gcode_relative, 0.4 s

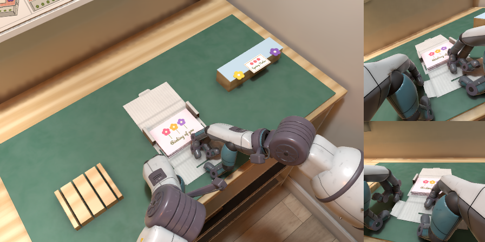R 563 -56 811, 9 57 -82, 100 -8 5, 8, tips 24 38 131, 26 79 136, 8 54 93. L 565 40 812, 3 -21 -98, -100 3 -4, 17, tips 24 -31 134, 26 -83 135, 8 -55 93. Base. Camera 301 190 1579, 44 -31 -84, -61 -79 -2

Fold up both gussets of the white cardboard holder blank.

T1 G91 G1 X0.1 Y-0.2 Z-0.2 A-0.1 B-0.2 C-0.1 S7.1
T2 G91 G1 X0.0 Y-17.8 Z8.8 A0.0 B0.0 C0.0 S9.0
T2 M100 (thumb) 0.6 -5.7 -2.1
T2 M100 (index) 1.1 5.7 -2.6
T2 M100 (middle) 1.0 1.1 -4.0
M100 (base) 0.1 0.2 0.0
